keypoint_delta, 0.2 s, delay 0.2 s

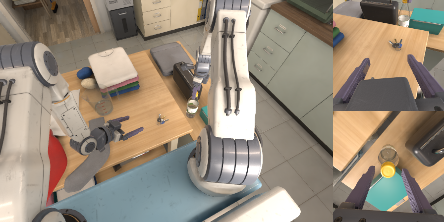R 157 704 581, 0 100 0, 45 0 89, 56. L -149 676 378, 53 57 63, 76 0 -64, 80. Camera 1661, 0 83 55, 100 0 0

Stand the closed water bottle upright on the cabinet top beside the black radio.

R500491499498501496502501504 L500500500
